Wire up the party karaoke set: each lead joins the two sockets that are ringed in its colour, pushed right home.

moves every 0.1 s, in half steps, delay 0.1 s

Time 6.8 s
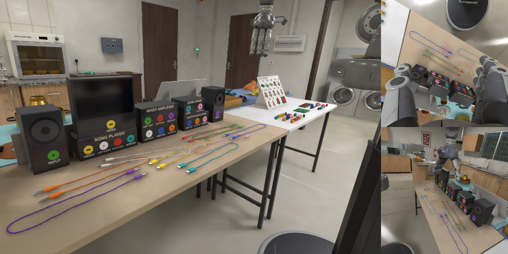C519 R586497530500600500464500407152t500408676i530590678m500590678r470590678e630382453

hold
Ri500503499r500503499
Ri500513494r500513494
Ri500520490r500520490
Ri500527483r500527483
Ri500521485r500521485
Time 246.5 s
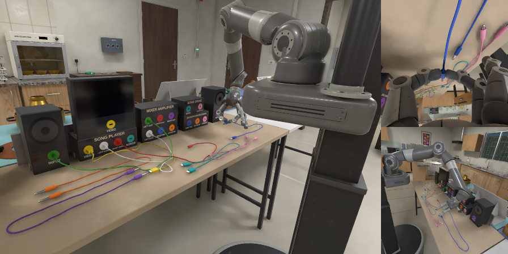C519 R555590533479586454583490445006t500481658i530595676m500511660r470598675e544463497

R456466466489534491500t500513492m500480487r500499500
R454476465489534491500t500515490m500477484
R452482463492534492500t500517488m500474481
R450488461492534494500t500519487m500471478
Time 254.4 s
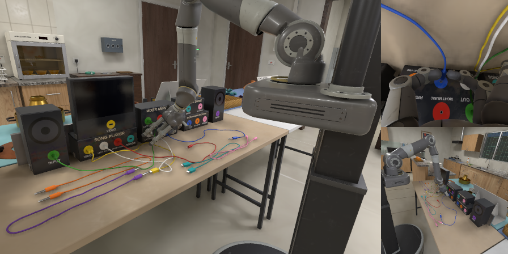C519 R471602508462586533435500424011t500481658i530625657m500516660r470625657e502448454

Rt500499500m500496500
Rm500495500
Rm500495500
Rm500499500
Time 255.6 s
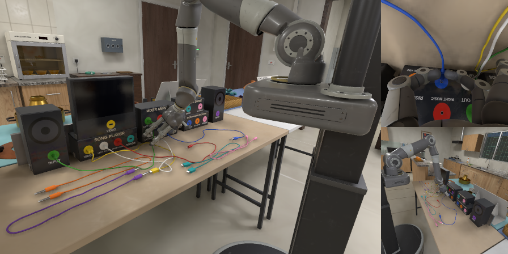C519 R471602508462586533434500424007t500480658i530618663m500510660r470620661e502448455

R488504509i500498502m500490495r500497502
R486502507t500507497r500499501
R486500507t500508496i500498502m500489494
R484500509
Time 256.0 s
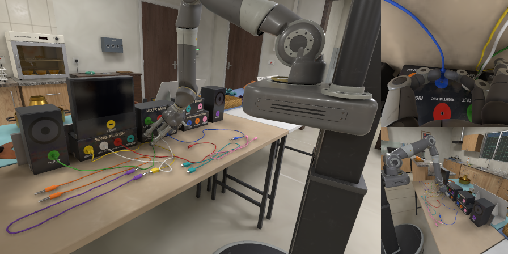C519 R471602509462586533435500424007t500480658i530615664m500510660r470616664e502449455

R485498513t500509496i500498501m500487493r500501499
R487500513
R487500515t500510495i500498501m500486492r500499501
R485502515m500485492r500497502
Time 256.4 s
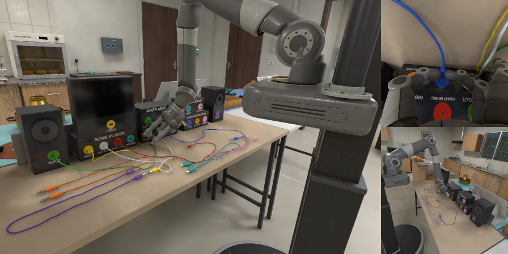C519 R470602510462586533435500424006t500480658i530612667m500510660r470618663e503449456

R483502515
R483500513t500511495i500498501m500484491
R483500513t500511494m500483490r500496503
Rt500512494i500498502m500482490r500495503
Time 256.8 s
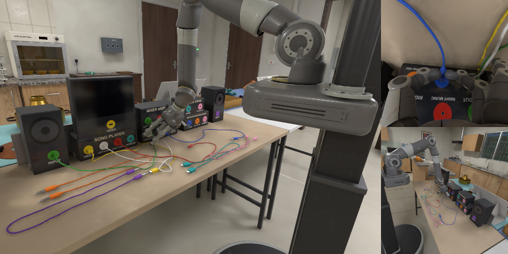C519 R470602510461586533435500424006t500481658i530611667m500510660r470615665e503449456

hold
Ri500498501m500481489r500495503
Rt500513493m500480488r500496503
R487500511
R488500509t500514493i500499501m500479487r500496502
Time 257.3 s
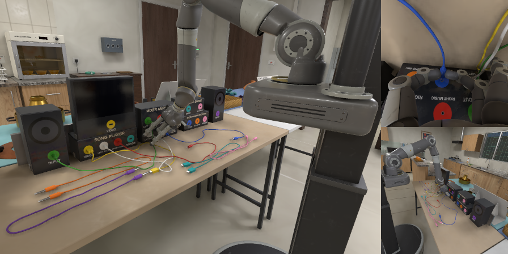C519 R470602510461586533436500424006t500481658i530608669m500510660r470610668e503449456

R490502507
R492502504t500515492i500497502m500477486r500497502
hold
Rt500516491m500476484r500498502
hold
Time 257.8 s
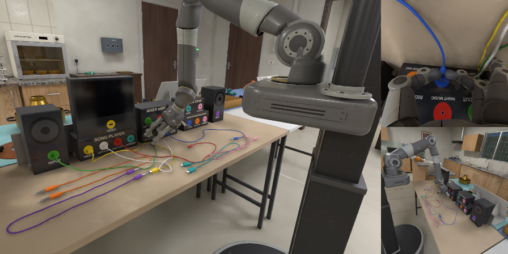C519 R470602510461586533435500424006t500481658i530605671m500510660r470607670e502449456

Rt500517490i500498501m500474483r500496502
hold
Rt500518489i500497501m500473481
R488498507i500498501r500497501
R486494509
R489492513t500519488i500498501m500471479r500497502
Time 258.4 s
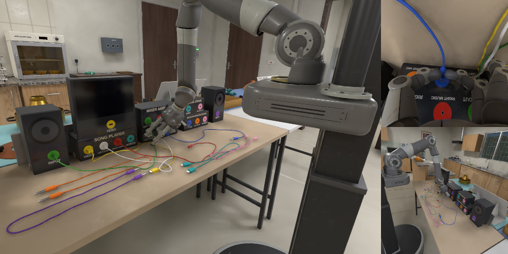C519 R470602510462586533435500424006t500481658i530602672m500510660r470602672e503449456

R489492515
R487494517t500520487i500498501m500470478
R487496519
R483496517t500521487i500498501m500469477r500496502
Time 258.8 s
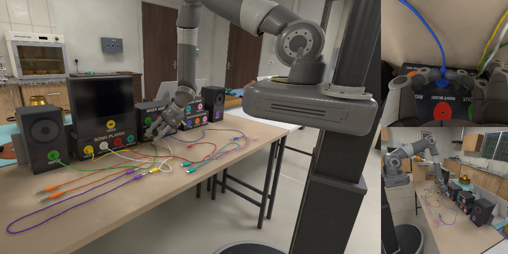C519 R470602510462586533436500423006t500481658i530601673m500511660r470602673e503449456

R479496517
R477494517t500522486i500497502m500467475r500496502
R475490519
R477490523
R478490527t500523485i500497501m500466473r500496502
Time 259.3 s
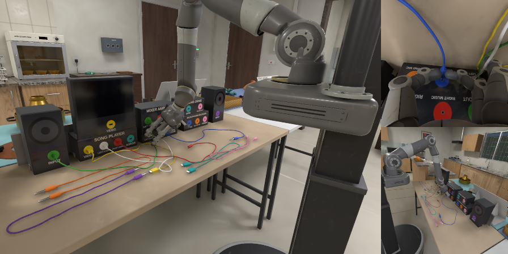C519 R470601510462586533435501424006t500481658i530598675m500511660r470599674e503449456

R478492527
R477494525
R475494523
R473494524
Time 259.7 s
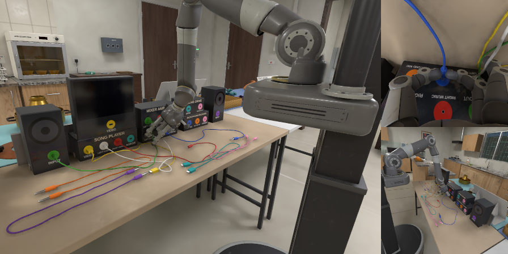C519 R469601511462586534436502423006t500482658i530596676m500511661r470597675e503449456

hold
R473494524
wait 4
R479494519
R485496513498504500500
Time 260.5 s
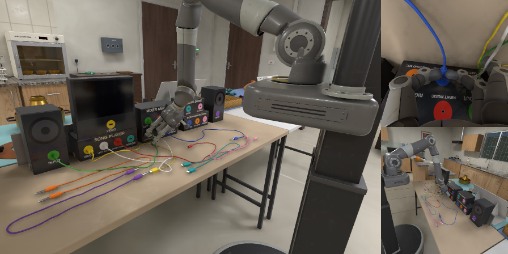C519 R469601511461586534436502423006t500482658i530596675m500511661r470595676e502449456

R490496509
R496496504498504500500
R498498502
R500498502
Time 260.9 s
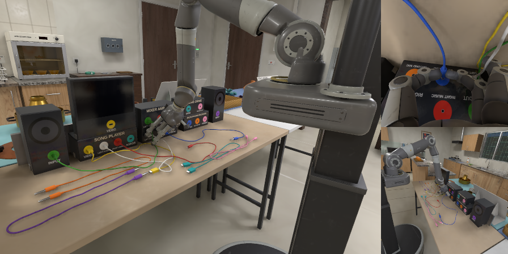C519 R469601511461585535436502423006t500482658i530596676m500511661r470595676e501449454

R500498502498502498500
hold
hold
R498498502t500521486i500502499m500468475r500503499
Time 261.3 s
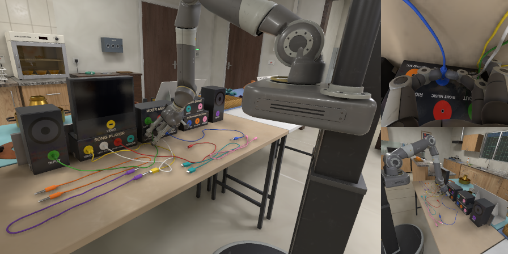C519 R469601511461586534436502423006t500482658i530596676m500511661r470595676e502449454

R498496502t500510493i500513494m500484488r500511494
R504488498t500498498i500518490m500504497r500524485
R510476493498500500500t500493499i500520487m500511499r500520488
R519464485496490502500t500492501i500515489m500512500r500518488
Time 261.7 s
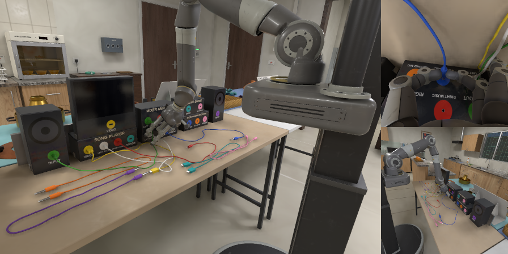C519 R470601511462586535436503423008t500482657i530610668m500514659r470605671e502448454

R525460481496476502500t500494501i500512490m500511501r500514490
R527470482494468502500i500507494m500504501r500519483
R527482484494466502500t500499500m500499500r500510491
R525486487494466502500m500498500r500503497
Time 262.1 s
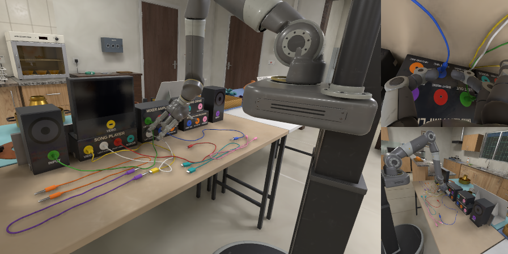C519 R475593507456586526452502412026t500475657i530624657m500525660r470626656e509441458

R525486485494464500500r500498502
R527488486496464500500
R527490484496464500500
R527490484496464500500r500499501
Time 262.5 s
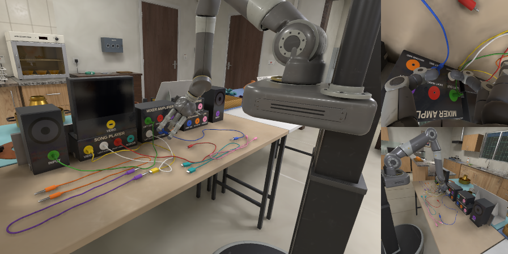C519 R480590504450586511477499403025t500475658i530625657m500523660r470625656e520437466

R527490486496464500500
R527492488496464500500
R527494488496466500500
R529496484496466498500
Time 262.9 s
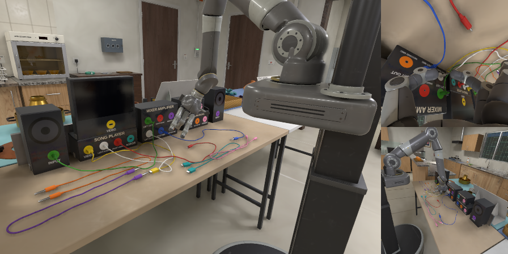C519 R486588501449586495505497400025t500475658i530625657m500523660r470625657e526436470

R529498484498464498500
R527500486498464498500
R527500486496466498500
R527502488496466498500
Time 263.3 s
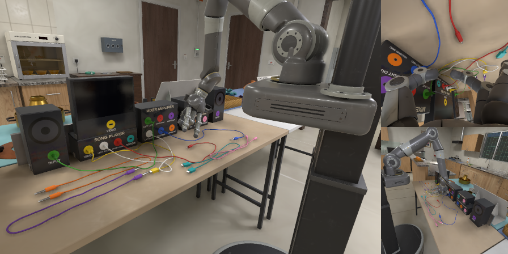C519 R493588497454586480531495405025t500475658i530625657m500523660r470625657e527437472

R527506488498466498500
R527510488498466498500
R525512489498464498500
R521516489498464498500
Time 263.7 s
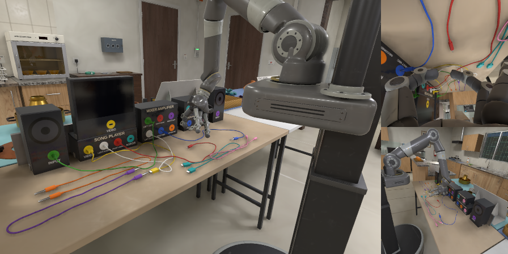C519 R499589494462587467555493417025t500475658i530625657m500523660r470625657e526440474

R520522491498468498500
R516528495498474498500
R512532495498480498500
R506526498500488500500
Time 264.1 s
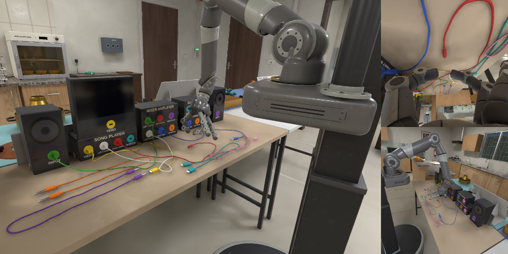C519 R503595492472586458573491432025t500475658i530625657m500523660r470625657e522446476

R502516498
hold
R500502500
hold
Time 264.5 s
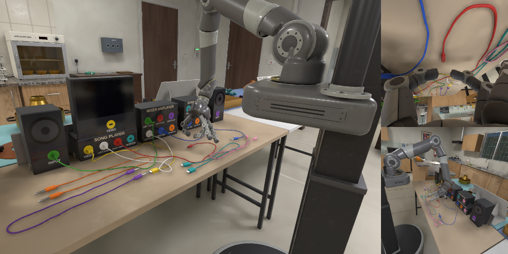C519 R504598492473586457575491435025t500475658i530625657m500523660r470625657e521449478

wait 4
R500498500500494500500t500498500m500502500
R500498500500484500500
R498500500500476500500
R498502500500470500500
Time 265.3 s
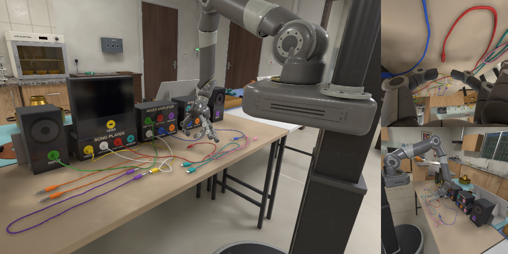C519 R504597492475586456579492439027t500474658i530625657m500524660r470625657e520450477

R500500498500466500500
R500500498500466500500
R498502498500466498500
R498508498500468498500
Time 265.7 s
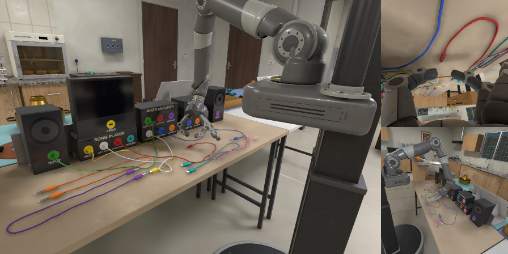C519 R504598492487586451591492460028t500473658i530625657m500525660r470625657e516453476

R500526498500476500500
R500546500500486500500
R500550500500494500500
R500544500
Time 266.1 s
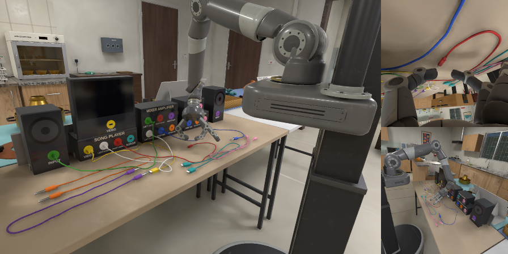C519 R504602491496586450597491477028t500473658i530625657m500525660r470625657e512459475

R500530500
R500518500
Rt500504501m500496500
Rt500504502m500495500
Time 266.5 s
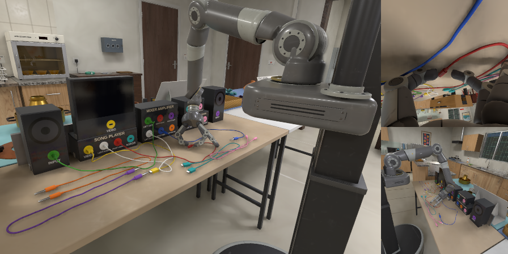C519 R504610491497586449597491479027t500474656i530625656m500525660r470625657e511465477

Rm500495500
Rt500502502m500495500
Rt500502501m500495500
R504508498t500502501m500495500
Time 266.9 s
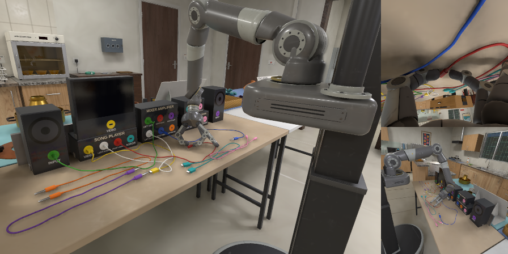C519 R504610492497586450597492479018t500478657i530626656m500519660r470625657e511465477

Rt500503501m500495500
Rm500495500
Rt500498502m500499500
Rt500501500i500496503m500495497r500498502
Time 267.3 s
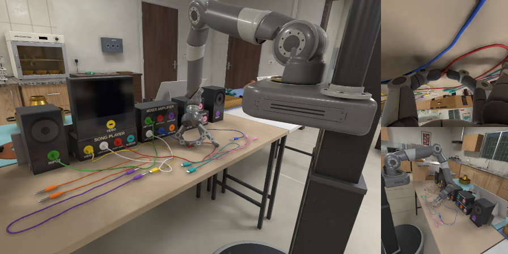C519 R504610492497587450597492479010t500480657i530626656m500514660r470625657e511465477

Rt500502500i500495505m500495497r500496504
Ri500495505r500495504
Rt500502500i500494505m500496498
Rt500503500i500496504m500496498r500498502
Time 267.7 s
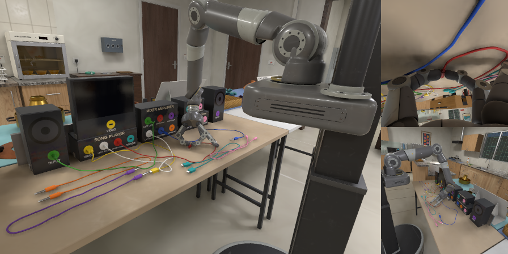C519 R504610492497587450597491479006t500481656i530625657m500510658r470621660e511465477

Ri500496504m500495498r500497502
Rt500504500i500494505m500494498r500496503
Rt500504499i500495504m500493497r500499501
Rt500505498m500492496
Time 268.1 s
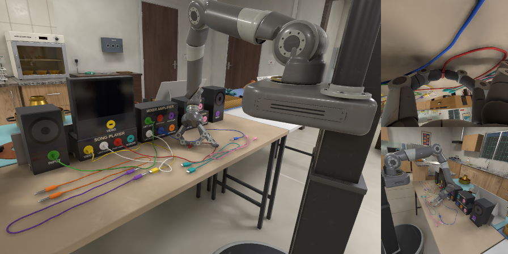C519 R504610492498587450597491479005t500482656i530623658m500510659r470615665e511465477

R502506496t500506498i500496503m500491495r500505496
R500498496m500490495
R500490496
R498478498t500508497i500498502m500488494r500499501
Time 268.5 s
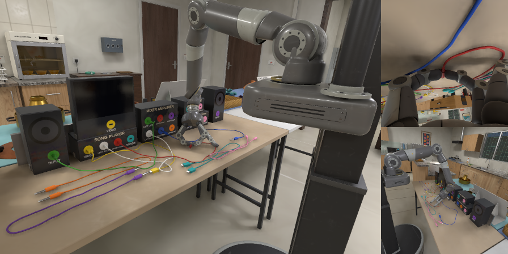C519 R505609492499587450597489479005t500482657i530620661m500510659r470618663e511465476

R500466500m500487493r500498502
R500456500t500509495i500502499m500486492
R500452500t500510495i500499500m500485491
R500460500i500496503m500484491r500497502
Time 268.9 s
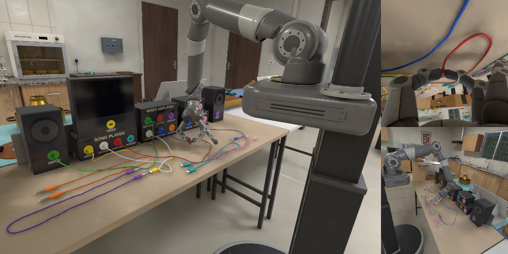C519 R504604491497586450597491479004t500482658i530617664m500510660r470617664e512459475

R500474500t500511494i500493505m500484490r500495504
R500488500i500492505m500483490r500494504
Ri500493505m500483489r500493504
Ri500494504r500495503
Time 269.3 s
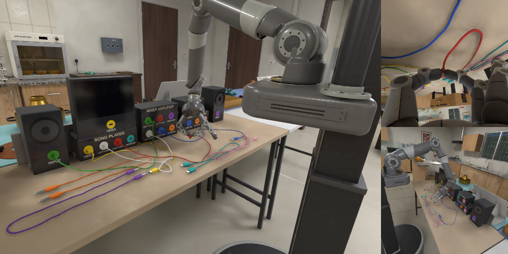C519 R504596491497586450597491479004t500482658i530611668m500510660r470613667e513453473

Ri500494503r500494504
R500498500i500499501r500493504
R500486500i500498501r500495503
R500472498500502500500
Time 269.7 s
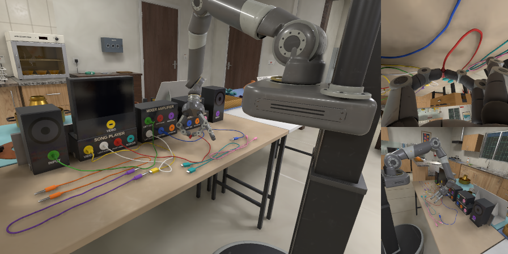C519 R504596491497586450597491479004t500482658i530604673m500510660r470604673e513454473

R498466498500514500500i500502498r500498501
R496468498500528500500
R496474496500534500500
R496480496500536502500t500513492m500480486r500498501
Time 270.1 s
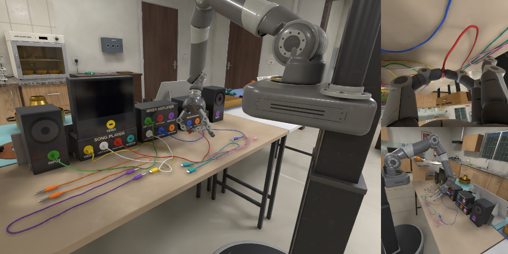C519 R504590491493586450595491471004t500482658i530599676m500510660r470601674e516447471

R494482498500536502500t500515491m500477484
R494482498500536500500r500498501
R492482496500536500500
R490484497500536500500t500517489m500474481
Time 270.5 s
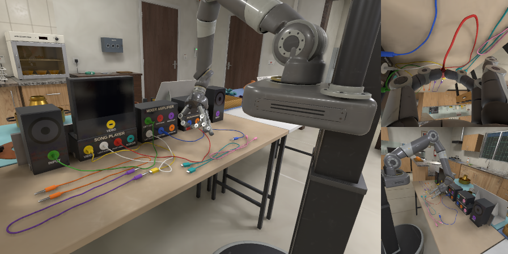C519 R502585490478587455582492443004t500482658i530601675m500510660r470599675e520441470

R490486495500536500500t500518489
R490486497502536500500t500519488i500508495m500472479r500500499
R488488497502536500500m500471479r500501499
R486490497500536502500t500519487i500508495m500470478r500501499
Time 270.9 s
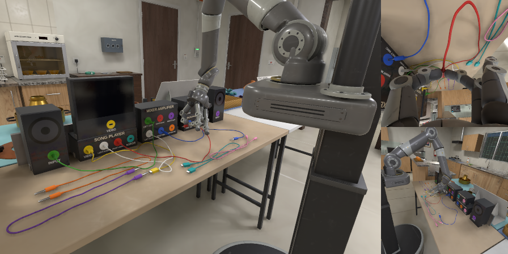C519 R499582490466587464563492422004t500483658i530602674m500510661r470598675e524435468

R484492497500536502500t500520487m500470477
R482494499500536500500t500520486m500469476
R480496499502536500500
R480498499502536500500t500521486m500468475r500499500
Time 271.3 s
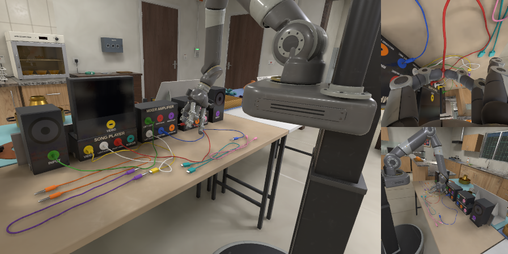C519 R496580490457587475538493408004t500483659i530609669m500510661r470599675e527430466

R482500501500536500500
R482502503500536500500t500522485i500499500m500467474r500499501
R482502505502536500500t500522484m500467472r500499501
R482502503502536500500
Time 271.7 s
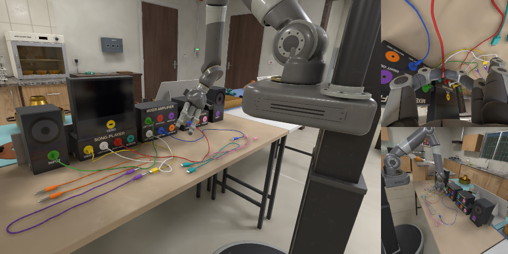C519 R491580490452587489511493401004t500483659i530609670m500509661r470598675e528428463

R482502505500536500500t500523483i500494503m500466471r500498501
R482504507500536500500i500492504r500498501
R484504509502536500500i500492504
R484504507502536498500i500493504
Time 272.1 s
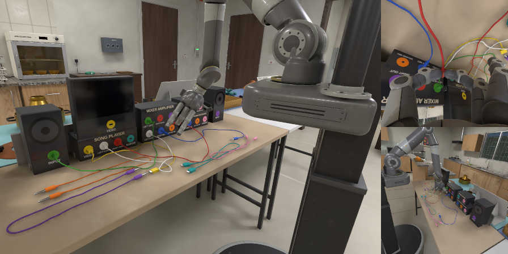C519 R488581492451587501486493401004t500483659i530605671m500510661r470596676e526427461

R484504509500536498500i500493503r500499500
R482504509500536500500
R485504511502536500500
R485504511502536500500
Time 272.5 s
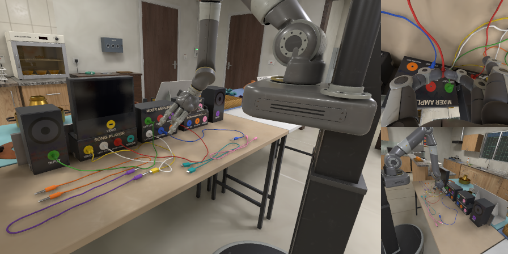C519 R484582494454587516456494410004t500483659i530595676m500509661r470594676e522427456

R481504513502530500500
R479504517502524500500
R479502519
R483502519500504498500
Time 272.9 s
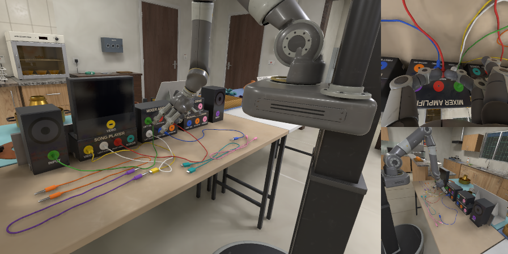C519 R480583497459587526438494422004t500483659i530594676m500509661r470595676e516428450

R485500517t500522484m500468473r500499500
R487500513t500519487i500496502m500472478r500496502
R490498509t500516490i500492503m500476483r500492503
Rt500512492i500494502m500481487r500494502
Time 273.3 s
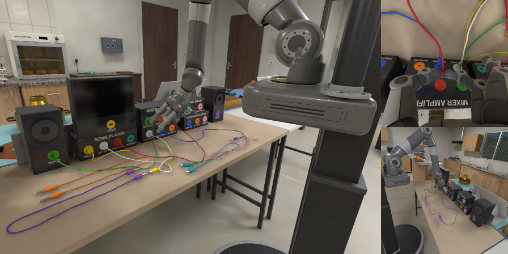C519 R476583501461588528435495424004t500483659i530594676m500509661r470594676e515429451

R500500502t500512493i500499500m500482488r500499500
Ri500504499r500504499
hold
Ri500504499r500504499
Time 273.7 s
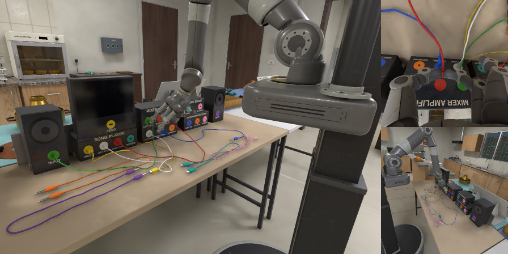C519 R476583502461588528435495424004t500483659i530589678m500509661r470590678e515430452

hold
hold
R496498504
R493496510
R487496517
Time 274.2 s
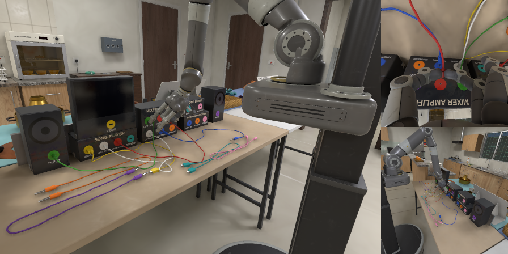C519 R475583502461588528435495424004t500483659i530593677m500509661r470594677e515430452

R483496519
R481496519
R483494521
R487496517
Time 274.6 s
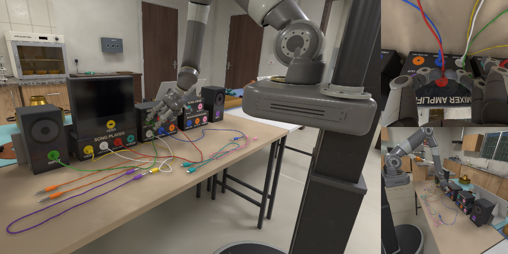C519 R471582507461588528435495424004t500483659i530593677m500509661r470594677e517430454

R491498511
R494500506
R496500502
R496500502
